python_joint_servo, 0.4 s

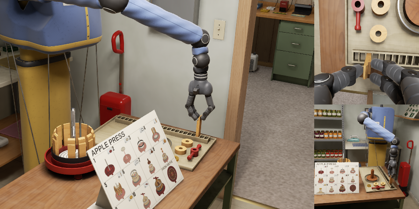R joints 94 2 -119 72 -61 9 -32, 865 115 132, 6 2 -100, -97 -25 -6, 13, tips 0 -18 177, 15 17 178, -15 17 179. Torso joints 846. Camera 1909 -1496 948, -58 72 -37, 77 64 5
arm.servo_j([1.640, 0.038, -2.081, 1.263, -1.064, 0.157, -0.559])
arm.gripper.move(0.013)
arm.move_thumb(0.000, -0.018, 0.177)
arm.move_index(0.015, 0.017, 0.178)
arm.move_middle(-0.015, 0.017, 0.179)
torso.move(0.846)

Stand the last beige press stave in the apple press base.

arm.gripper.move(0.000)
arm.move_thumb(0.000, -0.012, 0.177)
arm.move_index(0.015, 0.012, 0.177)
arm.move_middle(-0.015, 0.011, 0.178)
